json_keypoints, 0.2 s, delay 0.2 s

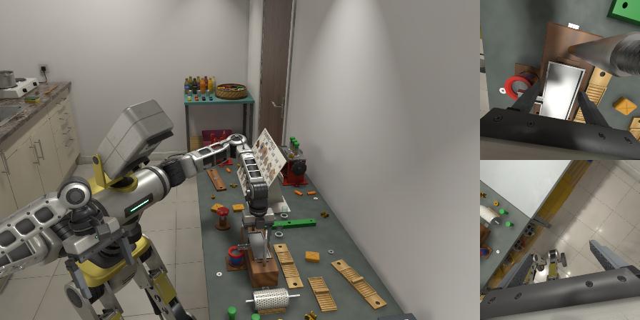R 295 -270 331, 29 0 -96, 0 -100 0, 110. L 380 301 87, 1 0 -100, 76 65 0, 74. Base. Camera 848 -631 911, -46 78 -43, 86 52 2
{"right": {"points": [259.8, -269.6, 445.9, 295.2, -204.6, 331.2, 294.8, -334.6, 331.1]}, "left": {"points": [378.9, 301.3, 207.0, 415.6, 331.0, 87.2, 344.2, 270.4, 86.9]}, "base": [0.0, 0.0, 0.000]}

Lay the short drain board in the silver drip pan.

{"left": {"points": [383.5, 300.9, 227.0, 417.4, 329.5, 107.0, 351.4, 270.4, 106.9]}}
